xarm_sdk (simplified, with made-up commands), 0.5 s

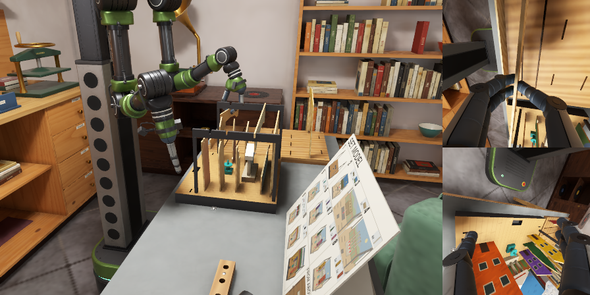R 315 -378 126, -1 56 -83, -35 77 53, 126, tips 0 -75 145, 12 74 146, -12 74 146. L 409 83 133, -20 -8 -98, 98 -11 -19, 0, tips 0 8 144, 12 -6 146, -12 -6 146. Base. Camera 660 -1306 529, -19 91 -38, 98 21 0
right.set_servo_cartesian([314.6, -378.5, 126.4, 147.3, 11.1, -162.7])
right.set_gripper_position(850)
right.move_thumb(0.0, -75.2, 145.2)
right.move_index(11.5, 73.9, 146.4)
right.move_middle(-11.5, 73.8, 146.5)
left.set_servo_cartesian([408.6, 82.7, 132.6, -169.1, 5.6, 84.6])
left.set_gripper_position(0)
left.move_thumb(0.0, 8.2, 143.7)
left.move_index(11.5, -6.5, 145.7)
left.move_middle(-11.5, -6.2, 146.4)
base.move(0.0, 0.0, 0.0)

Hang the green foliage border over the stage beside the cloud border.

right.set_servo_cartesian([314.7, -378.7, 126.3, 147.4, 11.1, -162.7])
right.move_index(11.5, 73.9, 146.5)
right.move_middle(-11.5, 73.6, 146.5)
left.set_servo_cartesian([434.7, 10.1, 244.1, -164.7, 18.8, 72.6])
left.move_thumb(0.0, -15.6, 128.9)
left.move_index(11.5, 13.7, 134.6)
left.move_middle(-11.5, 16.1, 134.0)
base.move(0.0, -0.2, 0.0)
